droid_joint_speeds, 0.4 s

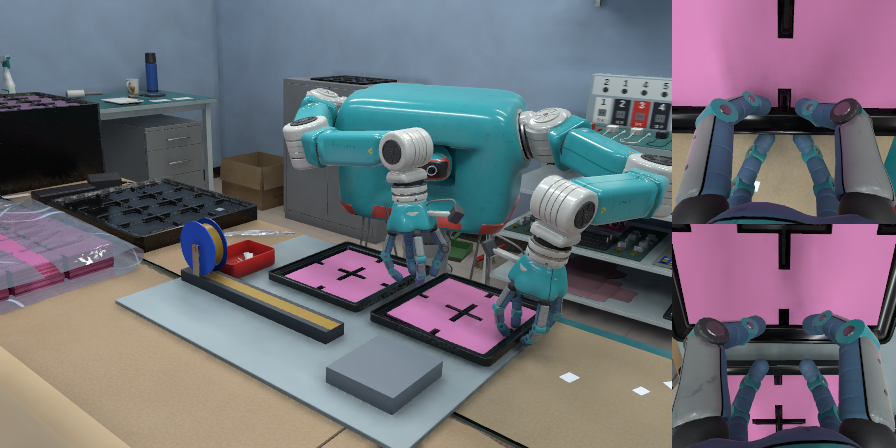R joints 97 2 -59 52 78 -89 127, 511 123 814, 5 16 -99, 49 -86 -12, 46, tips 0 -30 123, 30 0 124, 0 30 123, -30 0 123. L joints 73 57 -56 74 92 -92 60, 566 314 775, -5 -17 -98, -87 -48 13, 30, tips 0 22 123, 24 0 123, 0 -21 123, -21 0 123. Torso joints 274. Base. Camera 1463 395 1219, -87 -39 -31, -41 91 2

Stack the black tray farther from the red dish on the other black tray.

[-0.15, -0.01, -0.06, 0.04, -0.09, 0.10, 0.00, 0.63, 0.000, 0.000, 0.000, 0.000, 0.000, 0.000, 0.000, 0.000, 0.000, 0.000, 0.000, 0.000, -0.01, 0.01, 0.00, -0.03, 0.00, 0.00, -0.04, 0.92, 0.000, 0.006, 0.001, 0.000, 0.000, 0.000, 0.000, 0.014, 0.001, -0.003, 0.000, -0.002, 0.000, 0.000, 0.000, 0.000]
